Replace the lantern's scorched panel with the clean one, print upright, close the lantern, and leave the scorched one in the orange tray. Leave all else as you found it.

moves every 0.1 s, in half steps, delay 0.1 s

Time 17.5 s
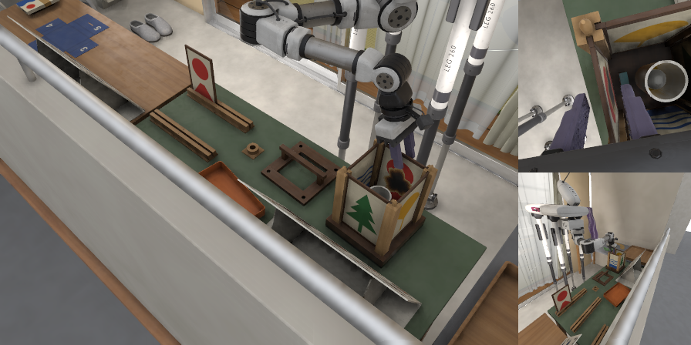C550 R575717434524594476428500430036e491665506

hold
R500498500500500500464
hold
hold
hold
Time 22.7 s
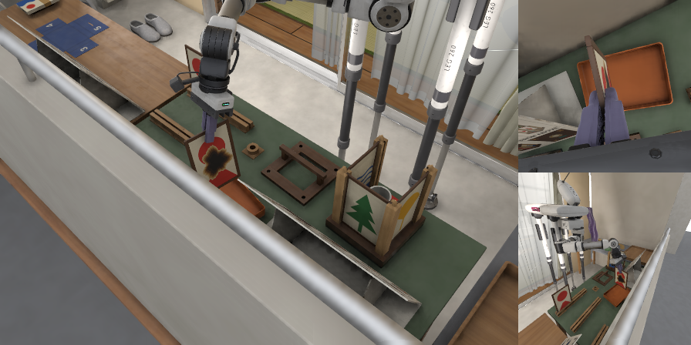C550 R458704445480593469441514580004e490663552

hold
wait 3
R502498499
hold
hold
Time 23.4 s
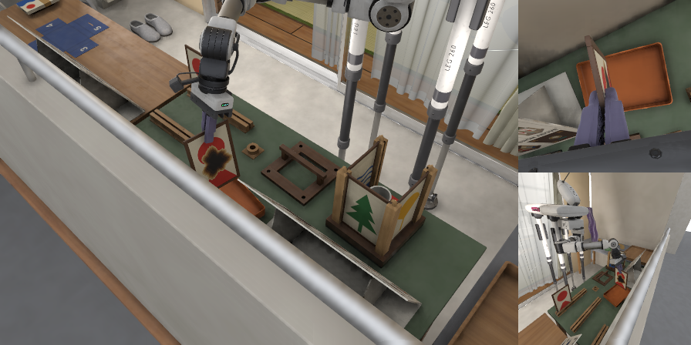C550 R458704445480593469442514580004e490663552

hold
R500512500494500497500
R500524500486500491500
R500540500478500484500
R500548500474500480500
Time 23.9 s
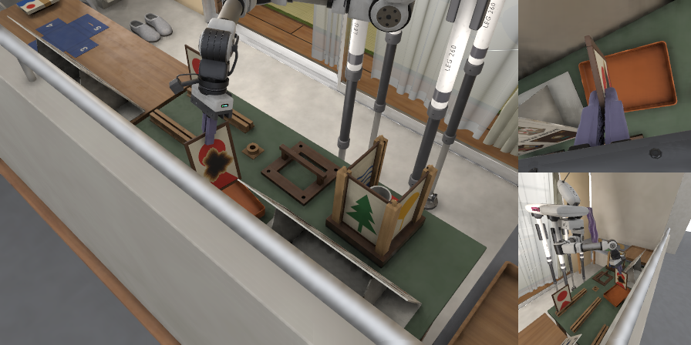C550 R459706445483592465442519579004e490666554

R502552499470500477500
R500552500468500478500
R500552500468498478500
R500552500472498481500
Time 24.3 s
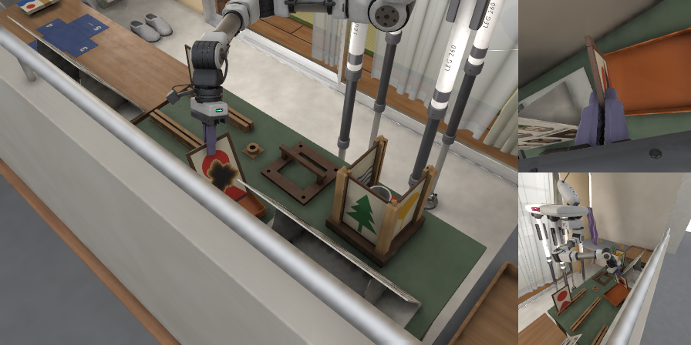C550 R459718445498583444447546571004e493687562

R502546499478500484500
R503540496485500490500
R501536497492500493500
R503534496493500495500
